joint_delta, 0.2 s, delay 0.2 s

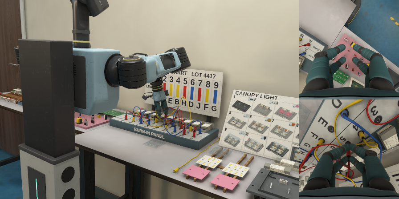R joints 99 9 -116 72 92 -71 16, 565 -51 110, 20 -13 -97, 67 74 4, 0, tips 19 -4 130, 19 5 132, -19 7 131, -19 -9 131. L joints 118 85 -108 116 108 -102 -22, 357 350 234, -17 -12 -98, -58 82 0, 16, tips 19 16 131, 19 -16 131, -19 -16 131, -19 16 131. Torso joints 701. Base. Camera -656 -821 504, 80 56 -22, 58 -81 3

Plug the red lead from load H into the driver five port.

R488488478501494525519501t500524485i500463472m500464474r500535474 L499500499501499502500501t500500500i500500501m500500500r500501500 T501 B500500500
